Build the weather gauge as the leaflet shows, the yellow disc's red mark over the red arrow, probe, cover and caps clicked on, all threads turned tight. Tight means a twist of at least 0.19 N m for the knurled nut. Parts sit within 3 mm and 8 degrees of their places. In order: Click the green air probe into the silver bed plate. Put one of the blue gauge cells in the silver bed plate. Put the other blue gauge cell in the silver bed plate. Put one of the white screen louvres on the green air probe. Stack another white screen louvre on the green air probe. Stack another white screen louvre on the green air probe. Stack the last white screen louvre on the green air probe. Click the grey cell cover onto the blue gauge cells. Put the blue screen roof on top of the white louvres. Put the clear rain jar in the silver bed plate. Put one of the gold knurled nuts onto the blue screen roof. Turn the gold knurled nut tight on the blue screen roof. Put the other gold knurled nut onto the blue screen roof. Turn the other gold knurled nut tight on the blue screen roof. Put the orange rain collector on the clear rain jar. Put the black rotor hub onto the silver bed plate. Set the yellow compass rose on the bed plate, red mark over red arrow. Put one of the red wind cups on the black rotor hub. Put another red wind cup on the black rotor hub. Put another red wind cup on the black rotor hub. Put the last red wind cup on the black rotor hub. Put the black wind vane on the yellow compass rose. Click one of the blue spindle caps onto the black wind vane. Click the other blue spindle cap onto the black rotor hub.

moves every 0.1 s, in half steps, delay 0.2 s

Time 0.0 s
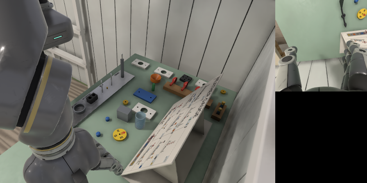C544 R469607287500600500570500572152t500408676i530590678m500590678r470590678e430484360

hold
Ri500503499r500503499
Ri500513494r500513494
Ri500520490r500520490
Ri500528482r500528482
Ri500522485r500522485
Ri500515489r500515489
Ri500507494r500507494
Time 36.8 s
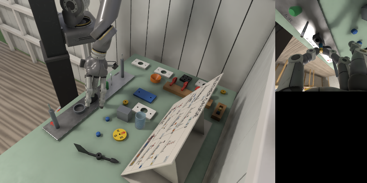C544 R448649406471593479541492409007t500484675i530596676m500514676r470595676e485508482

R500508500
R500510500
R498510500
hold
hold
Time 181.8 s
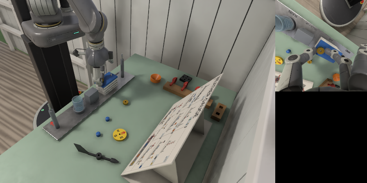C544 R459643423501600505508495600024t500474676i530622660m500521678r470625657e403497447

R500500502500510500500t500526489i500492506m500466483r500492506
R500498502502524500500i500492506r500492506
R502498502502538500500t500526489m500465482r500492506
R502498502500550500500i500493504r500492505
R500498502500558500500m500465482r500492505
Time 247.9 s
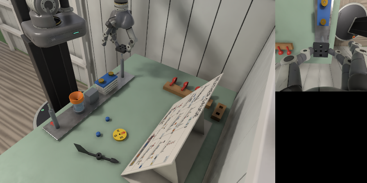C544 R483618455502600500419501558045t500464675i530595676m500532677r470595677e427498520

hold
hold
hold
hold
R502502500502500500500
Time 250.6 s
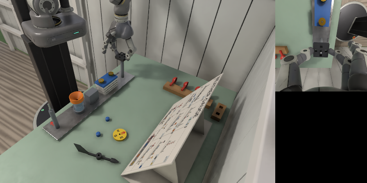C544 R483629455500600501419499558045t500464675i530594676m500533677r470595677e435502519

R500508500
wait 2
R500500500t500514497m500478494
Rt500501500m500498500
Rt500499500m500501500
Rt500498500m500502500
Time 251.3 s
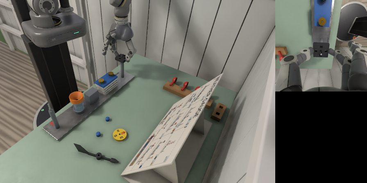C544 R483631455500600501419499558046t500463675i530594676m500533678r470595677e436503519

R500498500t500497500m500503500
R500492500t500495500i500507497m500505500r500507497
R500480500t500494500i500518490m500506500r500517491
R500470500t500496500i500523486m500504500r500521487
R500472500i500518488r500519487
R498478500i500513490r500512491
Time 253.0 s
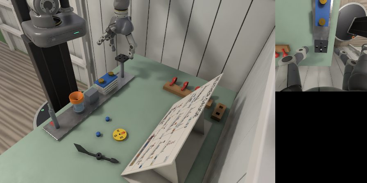C544 R483624455500600501419499558099t500438680i530624657m500561682r470625657e431500519

Rt500491497
hold
R499502496t500501499m500496500
R500506473500502500500t500511500m500488500
R501512447500504500500t500512500
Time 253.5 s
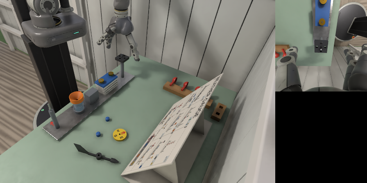C544 R483624455500600501419499558152t500408676i530624657m500590678r470625657e431500519

R503518417498506498500t500511499m500490499
R504522396498508498500t500508499m500490499
R500526385498510498500t500507500m500489500
R501528380497510497500t500506500m500488500
R501526380497510497500t500507500m500488500
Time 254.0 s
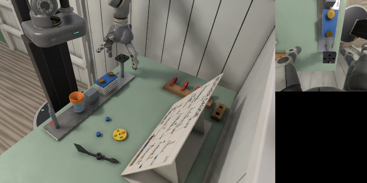C544 R483628438500600501421500562128t500422676i530625657m500574678r470625657e442505510

R501526380497510497500t500507500m500488500
R504526378497510497500t500508500m500488500
R503526380497510497500t500508500m500488500
R503526380497510497500t500509500m500488496
R503526380497510495500t500509500m500495500
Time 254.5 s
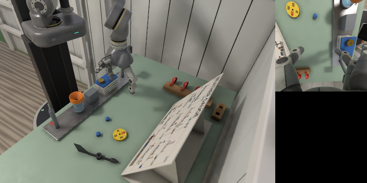C544 R484635404501600499428501569101t500431676i530625657m500556678r470625657e458518487

R501530380495510495500t500510500m500495496
R502534386495510497500t500510500
R504542405497508497500t500510500
R503552427497506497500t500510496
R501550457t500502500i500499501m500495499
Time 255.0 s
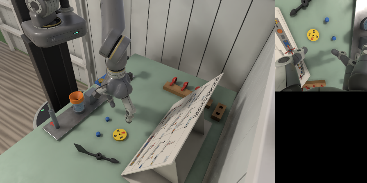C544 R485644371502600497435504576076t500444676i530625657m500544674r470625657e464534461

R503542486t500509499i500495504m500484496r500497502
R502524498t500503500i500500501m500497500r500500499
Rt500511498i500496503m500491498r500498502
Rt500501496i500503498m500510502r500503498
Rt500501500i500501499m500501500r500500501
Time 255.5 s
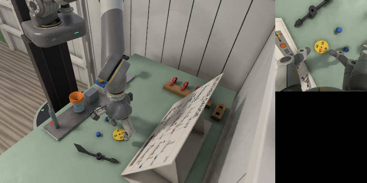C544 R485656361503600496437505577056t500454675i530622659m500533671r470622659e466545451

Rt500504500i500494505m500496499r500496503
Rt500497498i500500499m500505500r500500499
R502506500
R502514502i500506495r500504497
R502522502t500498499i500504497
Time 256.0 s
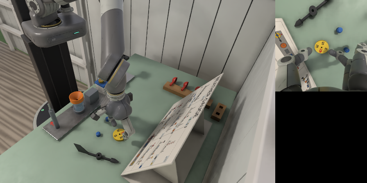C544 R485656361504600496437506577052t500459673i530616665m500534672r470621660e466545452

R500526502i500503497
R500524500i500505496
R500522500i500505495
R500524500t500505495m500492488
R500528500t500512487i500502498m500488488
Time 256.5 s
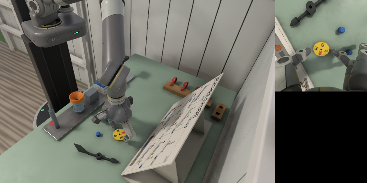C544 R485662361504600496437506577064t500455671i530621660m500542672r470625657e467548451

R500530498m500488491
R498520502500500500500t500509491m500497496
Rt500504503i500498502m500498501r500499501
R498510502t500501507i500494506m500493500r500495504
Rt500503507i500493506m500488499r500491508
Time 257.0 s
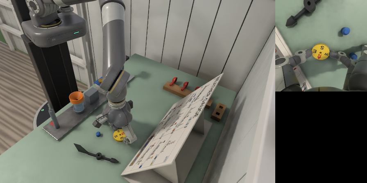C544 R486666361504600495437506577049t500461660i530625656m500534661r470625656e467551450

Ri500493506
Rt500508498i500492506m500487493r500492506
R500516502t500509496i500492506r500491507
R500512502m500488494r500489509
R500504500i500492506r500489508
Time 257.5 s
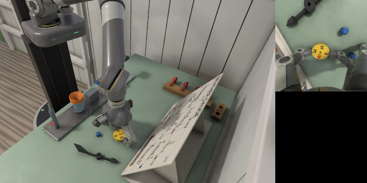C544 R485665361504600495437507577049t500460666i530621660m500533662r470621661e467550450

R500494498
R500474498i500492506
R500450500i500492505r500492505
R494418501497494497500i500492505r500492505
R485394501498488500500i500492505r500493504
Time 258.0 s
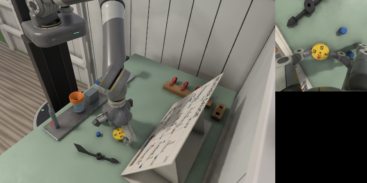C544 R485663361503600496437505577049t500460664i530612667m500532660r470610669e467549450

R473386502498476500500i500492505r500494503
R454388505498458498500i500492504
R435398507500442498500i500495502r500496502
R419416505500430498500i500497501r500496502
R413436506499424496500i500496501
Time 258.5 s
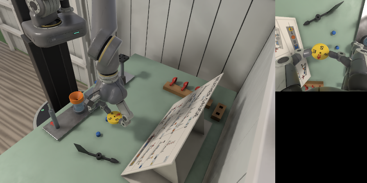C544 R479635362506600494423509563049t500460664i530600674m500532660r470600674e458529455

R413454506501422496500
R411468506501420496500
R411478506501420496500
R413482506503422497500r500498500
R415484506505422497500
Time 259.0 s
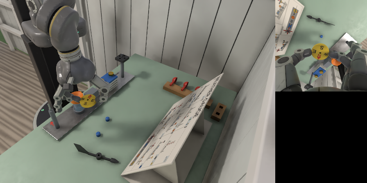C544 R456619363513599500401512495049t500460664i530594676m500532660r470597676e435508452

R413490506505422497500
R413498506505422497500
R421514506505426497500
R434534504505438497500
R453546502504456499500
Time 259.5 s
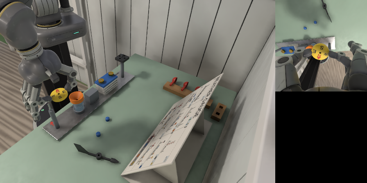C544 R431616365512599512433517428049t500460664i530594676m500532660r470595676e418503445

R477548501502480500500
R494536501500494502500
R500516502
hold
hold
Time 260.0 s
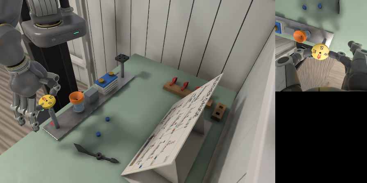C544 R420626366508598518462520410049t500460664i530594676m500532660r470595676e415507438

hold
R500500502491500502500
R501500504484500507500
R503498507480500508500
R503500505482500508500
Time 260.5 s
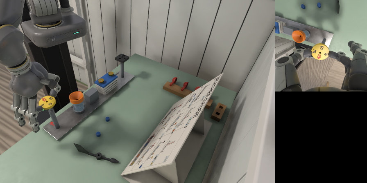C544 R420627366507599515461517409049t500460664i530594676m500532660r470595676e415506439

R500500502489500506500e511492523
R500500500
hold
hold
R498502500
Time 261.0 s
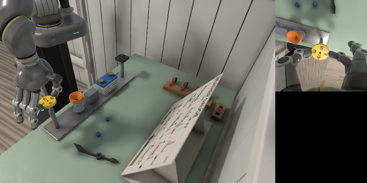C544 R421627367501600503461503408049t500460664i530594676m500532660r470595676e418502447

R498506502502502498500
R498508502
R496510501
R498508502
R500506500
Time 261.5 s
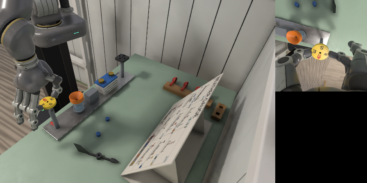C544 R420628367502600504460504408049t500460664i530594676m500532660r470595676e418502446

R500504500
hold
hold
hold
R500504500
R500510500
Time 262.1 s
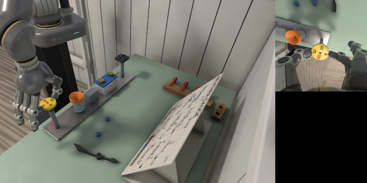C544 R420630367502600504460504408049t500460664i530594676m500532660r470595676e418503445

R500512500
R500510500
R500510502
R500510500
R500510500
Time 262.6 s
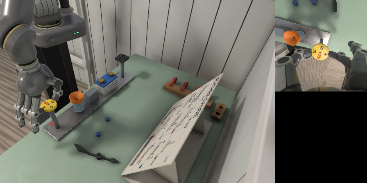C544 R420632367502600504460504408049t500460664i530594676m500532660r470595676e418504444

R500510500
R500510500
R500510500
R500510500
R500510500
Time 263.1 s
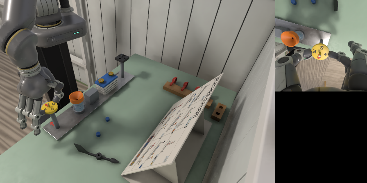C544 R420635367502600504460504408049t500460664i530594676m500532660r470595676e419505442

R500510500
R500508500
R500506502
hold
R500502500
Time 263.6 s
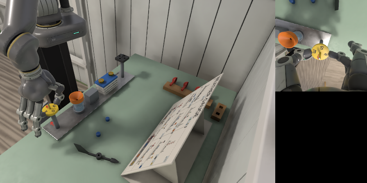C544 R420638367502600504460504408049t500460664i530594676m500532660r470595676e419506441

hold
Rt500508498m500491497
R500500500t500503500m500496499
Rt500499501m500501500
Rt500498502m500502500
Rt500496505m500503503
R500498500t500496506m500504505
R500492500t500495509i500513494m500506512r500513493
R500468500t500499503i500520489m500507511r500517491
R503444503t500503499i500528482m500498498r500528482
R529432516500510500500t500515489m500488490
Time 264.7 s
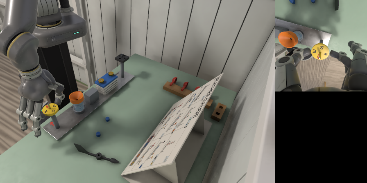C544 R420637367502600504460504408061t500454671i530596675m500538666r470597675e419506442

R558434533500522502500t500517485m500489489
R584458547500532502500t500513488m500491495
R599488554502538500500t500505492m500493498
R605508555502540500500t500501497i500501499
R604516557500538502500t500501500m500495500
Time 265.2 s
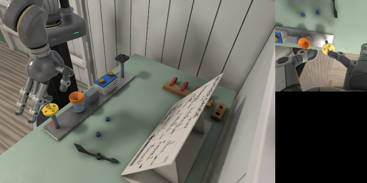C544 R431622374502600502446503416038t500468661i530624658m500530660r470624657e419499454

R604518559500538500500t500503502m500495500
R602518559500540500500t500506501m500495500
R602518557500540500500
R604518557500538500500t500504500
R602518557500538500500t500503500e554524542
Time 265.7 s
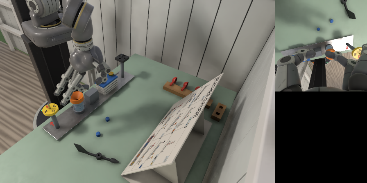C544 R460625390502600501418502442026t500472658i530625657m500522660r470625657e431500465

R602518559500538500500t500500499i500499501m500497499r500499500e558528545
R602518559500538500500t500501500i500501500m500500501r500500499
R602518557500540500500t500501499i500499501m500497499r500499500
R602518557500540500500t500502500i500499500m500501500r500501499
R602518557498538500500i500499500m500501500r500501500
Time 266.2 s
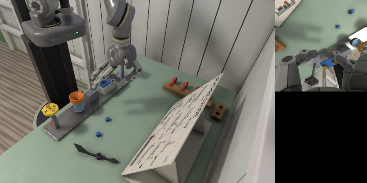C544 R489630406501600501403501477019t500476658i530625657m500519660r470623658e446507477

R602518557498538500500i500504496
R602518557500538500500i500505496
R602520557500538498500
R601520554500540498500i500504496
R600520556500540498500i500501499
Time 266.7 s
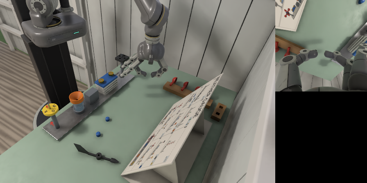C544 R518635422500600500401500515018t500478658i530621660m500519660r470625657e461521489

R599526554500536500500
R583536544500530500500
R562548534500524498500
R535548520501514496500
R513542505
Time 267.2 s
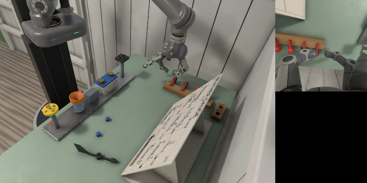C544 R545643437499600500413499549018t500478658i530625657m500520660r470625657e473540496

R502526498500500498500
hold
hold
hold
hold
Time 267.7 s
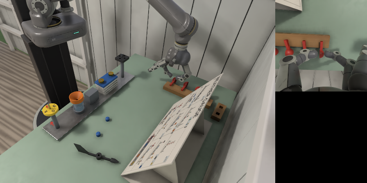C544 R550652440500600500417500555018t500478658i530625657m500520660r470625657e476548496

hold
R498510500
R496522501
R498530500
R500532500
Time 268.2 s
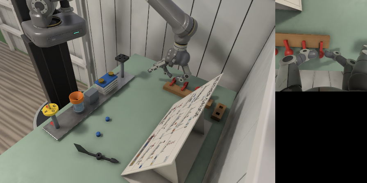C544 R550653440500600500416500555018t500478658i530625657m500520660r470625657e476548496

R500530500
R498524500t500504500m500496500
R498516500t500505500m500495500
R500508500
R500504500t500501499i500499501m500498499
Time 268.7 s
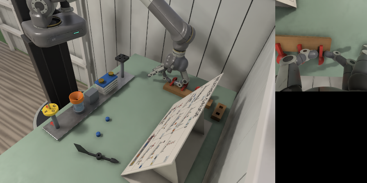C544 R549661440500600500416500555015t500479658i530625657m500518660r470625657e478552495

Rt500503498i500496503m500494497r500497503
Rt500506497i500493506m500489495r500493506
Rt500507497i500493506m500489494r500492506
Rt500507497i500492506m500490495r500492506
Rt500507497i500492506r500492506
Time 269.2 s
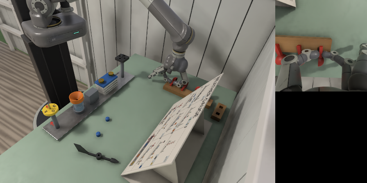C544 R549662440500600500416500555005t500483656i530620661m500512658r470621661e478552495

R500500500i500492506m500490495r500492505
Rt500507497i500492505r500492505
Ri500492505m500489495r500492505
R500496500r500492505
R500490500i500493504r500492505
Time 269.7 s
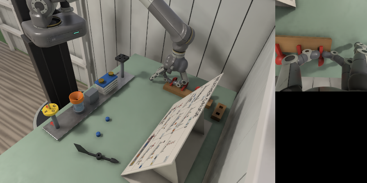C544 R549662440500600500416500555004t500485656i530608670m500512658r470608669e478552495

R500484500r500492504
R500476500
R498458500500498500500
R494436501500496500500i500498501r500497501
R483410504502490500500
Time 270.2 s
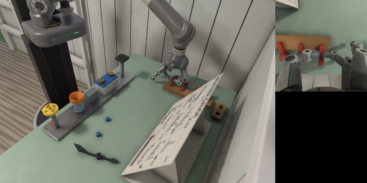C544 R549657440500600500416500555004t500485657i530600674m500512659r470597675e477551495

R470396508504482501500
R448398513505470503500
R424410519507456504500
R407430525509446506500
R396446529510438508500
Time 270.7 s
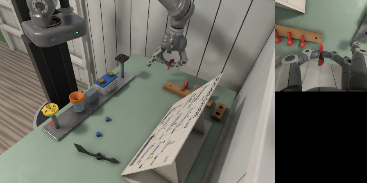C544 R540632442500600503407499538004t500485657i530599675m500512659r470595676e469532498

R391464532512434511500
R387476531512432511500
R385484533510430512500
R382488534507428514500
R384492537505428515500
